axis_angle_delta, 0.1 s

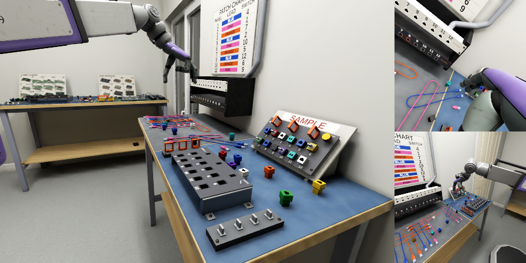R 572 475 264, 0 0 -100, 100 0 0, 93, tips 15 -10 122, 24 103 119, 6 105 123, -9 32 78, -18 32 71. Base. Camera 456 -275 285, 23 93 -29, 97 -24 2

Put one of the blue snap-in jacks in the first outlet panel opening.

position: 0.0 0.5 -0.8; rotation: -0.02 0.01 1.00 3.0; thumb: 0.0 0.4 0.0; index: 0.0 -0.3 0.1; middle: 0.0 -0.3 0.0; ring: 0.0 0.0 0.0; little: 0.1 0.0 0.0
